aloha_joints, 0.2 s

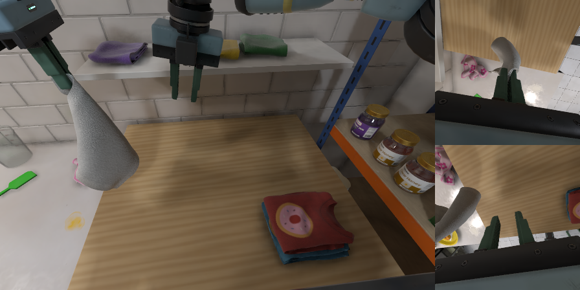R joints 139 7 -104 71 -54 82 64, 510 25 1192, 2 18 -98, -7 -98 -19, 28. L joints 158 35 -127 86 -49 86 128, 503 233 1234, 5 -8 -100, -100 1 -5, 3. Torso joints 470. Base. Head -6 45. Camera 152 -8 1393, 71 -7 -70, -10 -100 0
[2.762, 0.604, -2.213, 1.503, -0.854, 1.493, 2.225, 0.03, 2.419, 0.130, -1.821, 1.236, -0.938, 1.427, 1.117, 0.25, 0.470, 0.000, 0.000, 0.000, -0.098, 0.780]

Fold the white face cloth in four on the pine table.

[2.742, 0.617, -2.179, 1.502, -0.877, 1.510, 2.236, 0.01, 2.388, 0.165, -1.785, 1.258, -0.944, 1.402, 0.992, 0.25, 0.471, 0.000, 0.000, 0.000, -0.099, 0.780]
